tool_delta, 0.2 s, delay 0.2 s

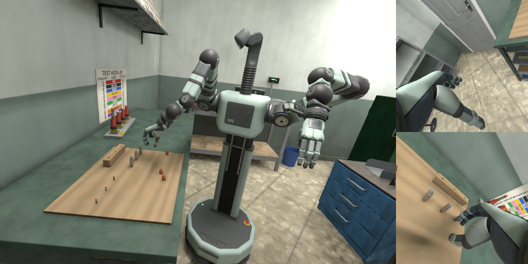R -184 365 777, -1 100 0, -95 -1 30, 30, tips 13 18 104, 20 60 105, 5 61 105, -8 34 55. L 335 213 478, 0 100 0, 41 0 91, 81, tips 13 10 103, 18 -89 104, 3 -89 105, -11 -90 102. Base. Camera 455, 4 34 94, 99 -11 0

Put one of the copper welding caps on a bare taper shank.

R569423514501501492501t500500501i500501500m500500500r500500500 L500500500500500500500 B500500500
